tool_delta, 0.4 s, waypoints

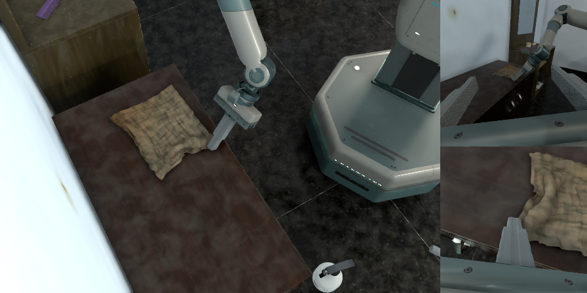R -4 1134 605, -46 79 -41, -66 0 75, 0. L 472 857 290, -85 7 52, 50 -21 84, 128. Camera 1664, 1 88 47, 100 -1 0

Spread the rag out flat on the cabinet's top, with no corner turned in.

R510471495500500499500 L500500500500500500500
